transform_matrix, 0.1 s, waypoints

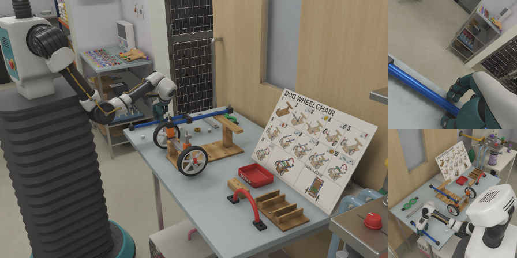R 465 -166 17, 0 0 -100, 26 97 0, 34, tips 15 22 124, 24 72 125, 6 72 125, -10 40 66, -21 39 59. Base. Camera -462 -1568 734, 57 70 -42, 76 -65 -5
matrix: -0.966 0.259 0.004 0.465 0.259 0.966 0.003 -0.166 -0.003 0.004 -1.000 0.017; gripper: 0.034; thumb: 0.015 0.022 0.124; index: 0.024 0.072 0.125; middle: 0.006 0.072 0.125; ring: -0.010 0.040 0.066; little: -0.021 0.039 0.059
base: 0.000 0.000 0.000

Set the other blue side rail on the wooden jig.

matrix: -0.963 0.268 -0.003 0.465 0.268 0.963 0.003 -0.166 0.003 0.003 -1.000 0.017; gripper: 0.028; thumb: 0.015 0.028 0.124; index: 0.024 0.067 0.125; middle: 0.006 0.067 0.125
